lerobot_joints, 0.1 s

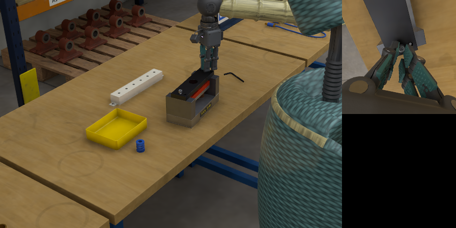R joints 97 53 94 103 97 98 -23, 737 -268 140, 0 0 -100, 96 -28 0, 12. Torso joints 553. Base. Camera -605 1041 1051, 66 -55 -51, -65 -76 -3
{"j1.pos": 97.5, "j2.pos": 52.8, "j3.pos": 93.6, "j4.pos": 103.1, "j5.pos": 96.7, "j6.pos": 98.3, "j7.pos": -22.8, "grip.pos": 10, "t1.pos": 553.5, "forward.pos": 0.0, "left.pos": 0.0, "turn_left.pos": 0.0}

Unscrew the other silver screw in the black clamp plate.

{"j1.pos": 96.7, "j2.pos": 52.3, "j3.pos": 94.7, "j4.pos": 102.2, "j5.pos": 96.3, "j6.pos": 98.9, "j7.pos": -47.0, "grip.pos": 0, "t1.pos": 552.0, "forward.pos": 0.0, "left.pos": 0.0, "turn_left.pos": 0.0}
